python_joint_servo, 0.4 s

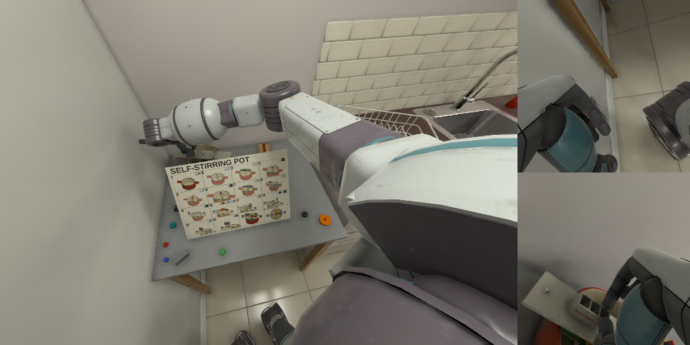R joints 84 24 -96 76 40 -94 99, 803 -165 917, -9 -21 -97, 71 -70 9, 5, tips 23 39 133, 27 73 136, 9 56 79. L joints -37 18 -9 114 2 -55 19, 79 221 561, -45 -1 -89, -89 0 45, 30, tips 21 -33 153, 30 -83 154, 6 -83 155. Torso joints 558. Base. Head -36 51. Camera 105 -45 1532, 51 -37 -78, -59 -81 0
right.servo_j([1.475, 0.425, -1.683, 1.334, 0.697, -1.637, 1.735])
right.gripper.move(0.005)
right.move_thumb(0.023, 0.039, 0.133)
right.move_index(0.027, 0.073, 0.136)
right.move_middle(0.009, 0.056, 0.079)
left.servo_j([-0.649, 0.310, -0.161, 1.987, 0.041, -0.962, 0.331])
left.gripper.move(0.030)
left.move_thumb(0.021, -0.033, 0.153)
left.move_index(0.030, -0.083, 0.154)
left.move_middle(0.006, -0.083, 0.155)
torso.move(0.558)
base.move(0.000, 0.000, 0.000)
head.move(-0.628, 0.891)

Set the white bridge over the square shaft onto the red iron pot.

right.servo_j([1.465, 0.421, -1.684, 1.322, 0.690, -1.629, 1.736])
right.gripper.move(0.000)
right.move_thumb(0.026, 0.058, 0.124)
right.move_index(0.031, 0.055, 0.124)
left.move_index(0.030, -0.084, 0.155)
